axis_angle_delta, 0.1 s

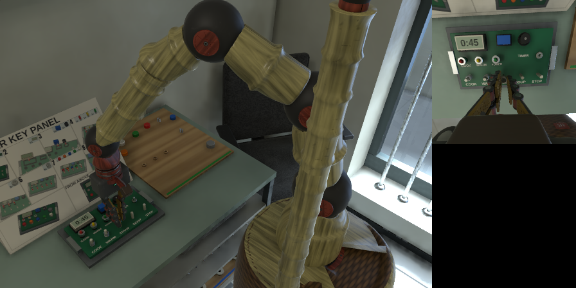R 491 259 67, 0 0 -100, 0 -100 0, 11. Base. Camera -213 612 946, 53 -57 -63, -72 -70 2

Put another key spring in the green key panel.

position: 0.0 0.1 -0.4; gripper: 0.9
base: 0.0 0.0 0.0
